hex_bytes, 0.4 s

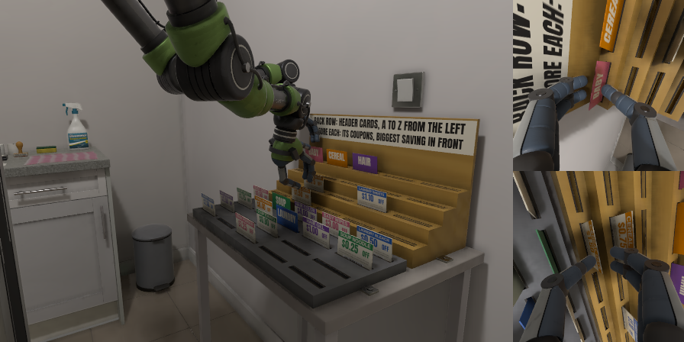R 121 222 946, 38 84 40, 78 -52 35, 20, tips 0 -12 146, 12 25 146, -12 24 147. L 171 132 1112, 58 80 17, -65 58 -49, 20, tips 0 13 146, 12 -24 146, -12 -25 147. Base. Camera 305, 0 20 98, 100 1 0

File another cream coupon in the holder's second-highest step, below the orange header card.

3FE798562800800800D76800800800800800800800800800964B6469D7BF7EA7FED6F800800800800800800800800800800800800
